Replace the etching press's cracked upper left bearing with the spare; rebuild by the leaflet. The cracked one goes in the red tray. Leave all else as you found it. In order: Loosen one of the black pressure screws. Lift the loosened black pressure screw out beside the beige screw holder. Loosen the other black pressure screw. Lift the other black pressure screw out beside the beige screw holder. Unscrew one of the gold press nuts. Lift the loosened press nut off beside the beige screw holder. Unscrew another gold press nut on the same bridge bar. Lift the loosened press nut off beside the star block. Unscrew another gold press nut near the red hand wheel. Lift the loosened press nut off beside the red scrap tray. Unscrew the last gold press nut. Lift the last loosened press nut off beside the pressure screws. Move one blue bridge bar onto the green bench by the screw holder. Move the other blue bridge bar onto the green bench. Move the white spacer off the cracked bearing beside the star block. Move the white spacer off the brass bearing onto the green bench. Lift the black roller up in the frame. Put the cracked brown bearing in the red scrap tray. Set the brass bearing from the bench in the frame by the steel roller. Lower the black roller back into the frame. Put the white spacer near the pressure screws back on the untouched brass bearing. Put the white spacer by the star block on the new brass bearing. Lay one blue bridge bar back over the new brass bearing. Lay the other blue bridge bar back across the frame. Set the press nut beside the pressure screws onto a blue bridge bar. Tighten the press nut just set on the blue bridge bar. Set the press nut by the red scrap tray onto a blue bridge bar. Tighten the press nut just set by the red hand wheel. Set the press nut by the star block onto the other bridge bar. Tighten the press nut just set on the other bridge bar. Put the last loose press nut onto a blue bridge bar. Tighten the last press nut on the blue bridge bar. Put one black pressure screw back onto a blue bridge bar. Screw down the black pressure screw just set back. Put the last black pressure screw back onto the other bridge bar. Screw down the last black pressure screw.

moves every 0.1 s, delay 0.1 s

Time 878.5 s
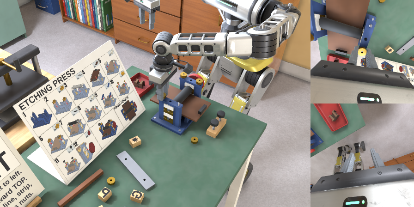C543 R490682569500600500434500575048e476628640 L506701478500600500431500428023e576635463

L499500501500560500500
L499500501500560500500
L499500501500559500500
L500500501500559500500e501503499
L500500501500560500500
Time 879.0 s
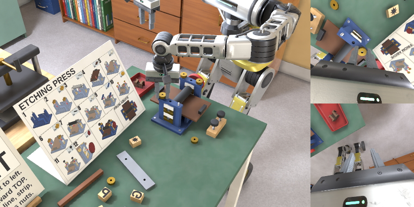C543 R490682569500600500434500575048e476628640 L506701477500600500409500541023e576638462

L500500501500560500500
L500500501500560500500
L500500501500560500500
L501500501500555500500e502501499
L501500501500534500500
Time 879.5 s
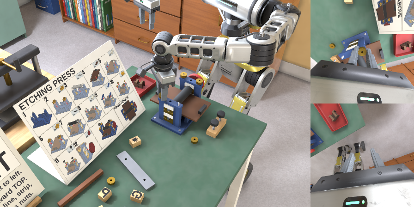C543 R490683569500600500434500575048e476628640 L506701478500600500490500600023e576640462

L501500501500513500500
hold
hold
L501500500500474500510
L501500500500449500500
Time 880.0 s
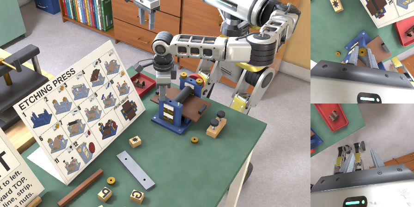C543 R490682569500600500434500575048e476628640 L506701478500600500482500598025e576640462

L501500501500440500500
L500500500500440500500
L500501500500441500500e500495501
L500500500500441500500
L499499500500440501500
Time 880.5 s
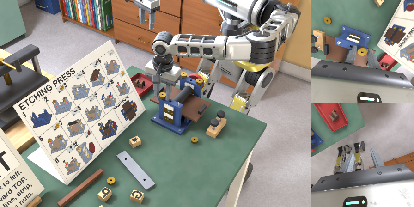C543 R490682569500600500434500575048e476628640 L506701478501600500404501527033e576638462

L500500500500440501500e500494501
L500500500500441500500
L500500500501441500500
L500500500500440500500
L500500499500440500500e501491502
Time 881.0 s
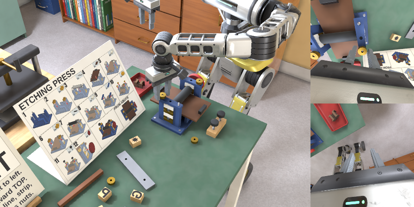C543 R490682569500600500434500575048e476628640 L506701478500600500443500418033e576635463

L500500500500440500500
L500500500500441500500
L500500501500441500500
L500500500500440500500
L500500500500440500500
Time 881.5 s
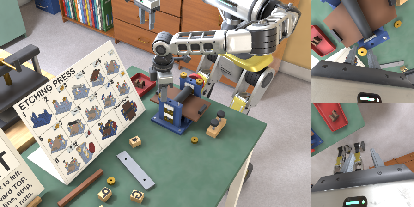C543 R490682569500600500434500575048e476628640 L506701478500600500539500408033e576631464

L500500500500441500500e499490504
L500500500500441500500
L500499500500440500500
L500500500500440500500
L500500500500449500467
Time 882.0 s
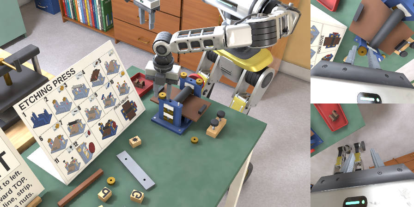C543 R490682569500600500434500575048e476628640 L506701478500600500600500496033e575627466

L500500501500490500500
L500500500500535500500
L500500500500556500500e501506497
L500500500500559500500
L500500500500559500500
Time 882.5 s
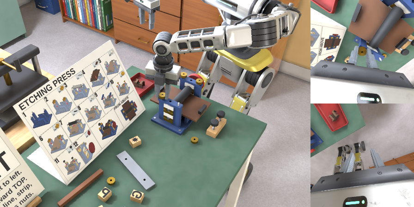C543 R490682569500600500434500575048e476628640 L506701478500600500586500448023e575629465

L499500500500560500500
L499500500500560500500
L499500500500560500500
L499500500500559500500e500504499
L499500500500559500500
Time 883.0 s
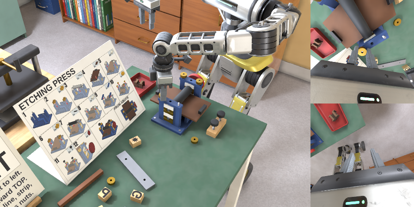C543 R491682569500600500434500575048e476628640 L506701478500600500491500400023e576633463

L499500500500560500500
L499500501500560500500
L499500501500559500500
L499500501500559500500
L500500501500560500500e500503499
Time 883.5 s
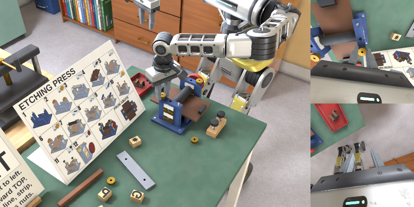C543 R491682569500600500434500575048e476628640 L506701478500600500407500464023e576637462

L500500501500560500500
L500500501500560500500
L500500501500561500500
L500500501500562500500
L500500500500562500500
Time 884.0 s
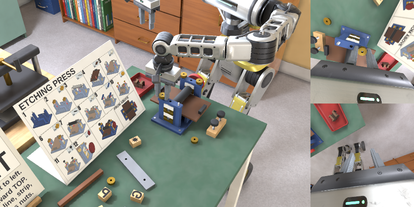C543 R490682569500600500434500575048e476628640 L506701478500600500434500575026e576639462

L499500500500561500500e500502500
L499500500500557500500
L500500500500536500500
L500500500500514500500
hold
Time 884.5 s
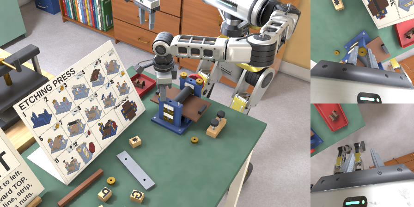C543 R490682569500600500434500575048e476628640 L506701478500600500493500600025e576640461

hold
L500500500500501500513
hold
hold
hold
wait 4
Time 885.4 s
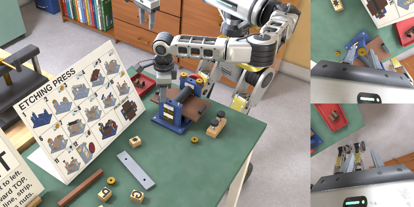C543 R490682569500600500434500575048e476628640 L506701478500600500494500600038e576640461

L500499500
L500496500
L500491500
L500487500
L501485500500496500500
L504485496500477499500
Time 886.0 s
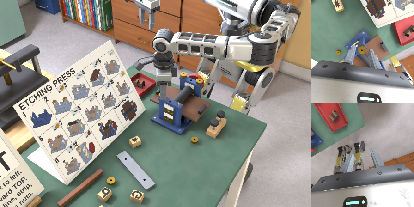C543 R490682569500600500434500575048e476628640 L506696478500600500492500600038e577638462

L509488492500456500500
L516494485500447500500e517491493
L522500479500445500500e524493490
L527506474500444500500e529498488
L531513472500444500500e533503487
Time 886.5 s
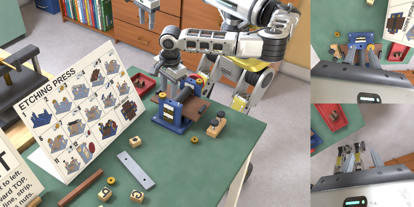C543 R490682569500600500434500575048e476628640 L514693470500600500421500561038e587635457

L532520471500445500500e533507488
L531527471501445500500e530509490
L528534473501445500500e527512492
L524539477500446500500e520515494
L517540484500453499500e513516496
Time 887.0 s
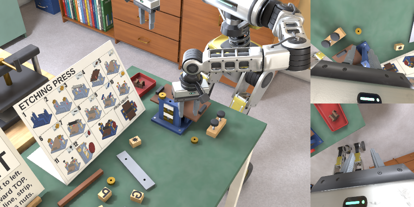C543 R491682569500600500434500575048e476628640 L531710454500600500412500453038e602640452

L510537491500461500500e504513498
L505529495500471500500
L502520497499480500500
L500510499499490500500
L500504501
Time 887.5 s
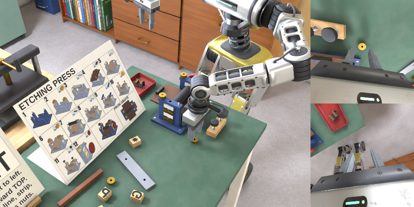C543 R490682569500600500434500575048e476628640 L534723451500600500443500418038e603645452

hold
hold
L501508500
L501515500
L501514499501500500500
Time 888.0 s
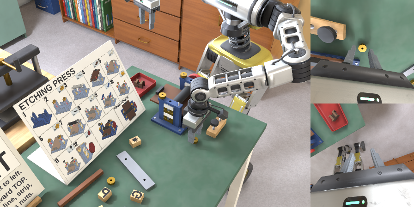C543 R490682569500600500434500575048e476628640 L535727451500600500443500418038e602647452

L500509500
L500504500
L500502500500500500462
hold
hold
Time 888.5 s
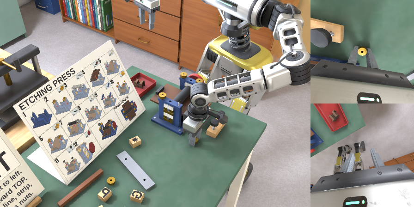C543 R490682569500600500434500575048e476628640 L535729451500600501444501417025e602648452

hold
L500499500
L500495500
L500489500500497501500
L499477501500481500500
L498466503500464500500
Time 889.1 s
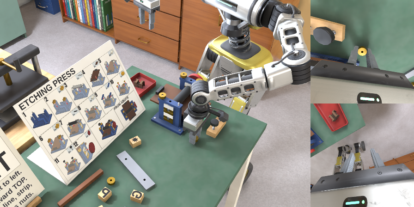C543 R490682569500600500434500575048e476628640 L535724451500600501454500411025e603646451

L496461505500453500500
L494462507500448500500e497478503
L491465510500447499500
L490469512500446499500
L488473513500446500500
